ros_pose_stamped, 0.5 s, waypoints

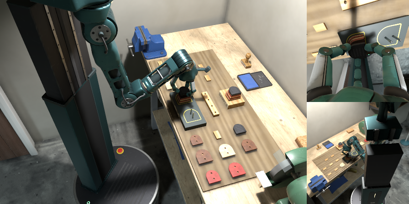R 303 250 947, 0 1 -100, -4 -100 -1, 42, tips 0 -29 152, 24 14 151, -26 15 152. Base. Camera 549 -613 1870, -28 60 -75, 91 41 -1
pose: {position: {x: 0.3031, y: 0.2498, z: 0.9468}, orientation: {x: -1.000, y: 0.020, z: 0.002, w: 0.004}}
gripper: {position: 0.0416}
thumb: {thumb_x: 0.0000, thumb_y: -0.0294, thumb_z: 0.1522}
index: {index_x: 0.0244, index_y: 0.0141, index_z: 0.1513}
middle: {middle_x: -0.0257, middle_y: 0.0149, middle_z: 0.1517}
base: {forward: 0.0000, left: 0.0000, turn_left: 0.000}

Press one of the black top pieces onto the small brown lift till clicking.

pose: {position: {x: 0.3036, y: 0.2492, z: 0.9399}, orientation: {x: -1.000, y: 0.020, z: 0.000, w: 0.000}}
gripper: {position: 0.0268}
thumb: {thumb_x: 0.0000, thumb_y: -0.0025, thumb_z: 0.1393}
index: {index_x: -0.0036, index_y: -0.0039, index_z: 0.1354}
middle: {middle_x: 0.0043, middle_y: -0.0061, middle_z: 0.1337}
base: {forward: -0.0001, left: 0.0000, turn_left: 0.000}
